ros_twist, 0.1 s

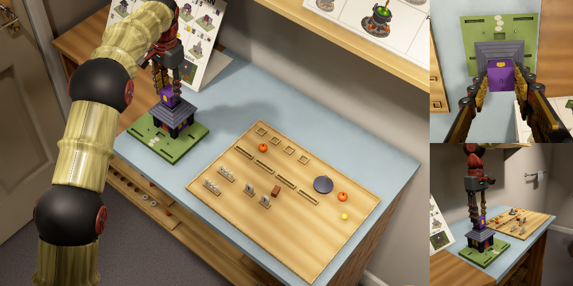R 787 82 168, 1 0 -100, 41 91 1, 39. Base. Camera -185 -347 1305, 58 18 -80, 29 -96 0

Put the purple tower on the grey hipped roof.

twist: {linear: {x: -0.006, y: -0.002, z: 0.000}, angular: {x: 0.00, y: 0.00, z: 0.00}}
gripper: {position: 0.034}
cmd_vel: {linear: {x: 0.000, y: 0.000}, angular: {z: 0.00}}
